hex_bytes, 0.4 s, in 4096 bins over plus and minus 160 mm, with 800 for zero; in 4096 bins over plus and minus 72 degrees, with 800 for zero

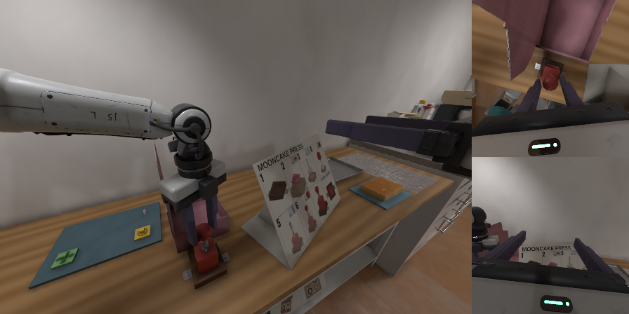R 233 71 305, -48 7 87, 88 4 48, 128. L -78 319 268, 0 100 0, 62 0 79, 50. Base. Camera 456, 0 42 91, 100 0 0

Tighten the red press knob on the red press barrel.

800800800800800800000800800800800800800BAB800800800
